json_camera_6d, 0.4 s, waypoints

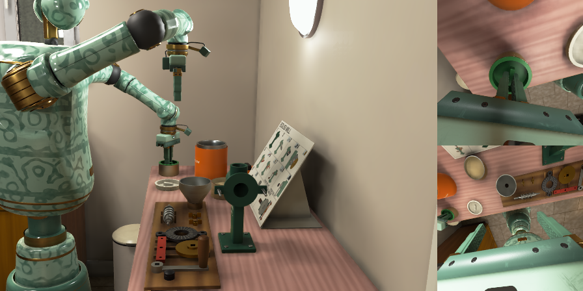R -127 -156 1420, -2 98 21, 11 21 -97, 110. L -208 68 1911, -2 98 21, -45 18 -88, 8. Base. Camera 530, 2 -98 -21
{"right": {"position": [-0.127, -0.156, 1.420], "rotation": [0.994, 0.000, 0.110, 0.107, 0.214, -0.971], "gripper": 0.110}, "left": {"position": [-0.208, 0.068, 1.911], "rotation": [0.895, 0.114, -0.432, -0.446, 0.176, -0.877], "gripper": 0.008}, "base": [0.000, 0.000, 0.000]}

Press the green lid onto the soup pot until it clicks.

{"right": {"position": [-0.127, -0.156, 1.420], "rotation": [0.994, 0.000, 0.110, 0.107, 0.214, -0.971], "gripper": 0.110}, "left": {"position": [-0.209, 0.084, 1.914], "rotation": [0.895, 0.114, -0.432, -0.446, 0.176, -0.877], "gripper": 0.000}, "base": [0.000, 0.000, 0.000]}
